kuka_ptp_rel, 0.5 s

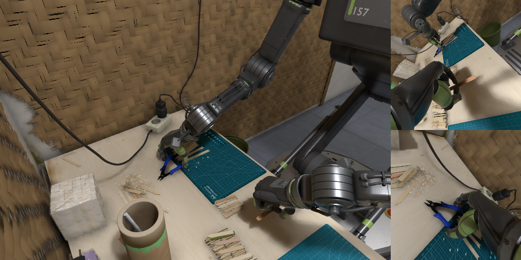R joints 16 13 -19 74 -19 -82 86, 481 -312 17, 0 0 -100, 38 -93 0, 68, tips 15 5 124, 24 87 125, 6 88 125, -10 40 66, -21 39 60. L joints 39 30 -71 85 76 -47 -46, 400 30 60, -1 -4 -100, -8 100 -4, 0, tips 17 -34 107, 19 -54 108, 6 -44 64, -10 -42 57, -21 -41 52. Torso joints 207. Camera 767 264 600, -44 -68 -58, -82 57 -3

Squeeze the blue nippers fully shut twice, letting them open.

R: GRIP(61.8)
R: SET_thumb({thumb_x 0.1, thumb_y 0.4, thumb_z -0.1})
R: SET_index({index_x 0.0, index_y -2.9, index_z 0.0})
R: SET_middle({middle_x 0.5, middle_y -0.7, middle_z 0.1})
L: GRIP(0.0)
